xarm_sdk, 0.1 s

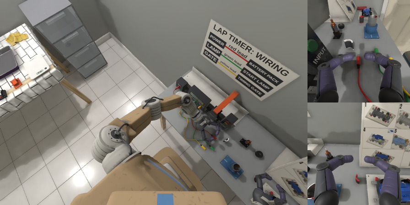R 437 -238 140, 95 -1 -31, -1 -100 0, 24, tips 0 -21 130, 0 20 130. L 428 42 31, 6 -92 -38, -100 -7 0, 23, tips 0 20 130, 0 -20 131. Base. Camera 129 124 917, 18 34 -92, 76 -64 -9
right.set_servo_cartesian([437.1, -238.5, 140.2, -179.9, -72.0, -0.5])
right.set_gripper_position(163)
right.move_thumb(0.0, -20.6, 130.3)
right.move_index(0.0, 20.1, 130.5)
left.set_servo_cartesian([428.3, 41.9, 30.7, 179.6, -67.8, -85.7])
left.set_gripper_position(158)
left.move_thumb(0.0, 20.3, 130.5)
left.move_index(0.0, -19.7, 130.5)
base.move(0.0, 0.0, 0.0)

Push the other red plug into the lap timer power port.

right.set_servo_cartesian([437.4, -238.5, 140.1, -180.1, -72.0, -0.2])
right.set_gripper_position(161)
right.move_thumb(0.0, -20.7, 130.3)
right.move_index(0.0, 20.3, 130.4)
left.set_servo_cartesian([429.3, 42.6, 14.8, 178.7, -68.1, -84.8])
left.set_gripper_position(160)
left.move_thumb(0.0, 20.5, 130.6)
left.move_index(0.0, -20.0, 130.6)
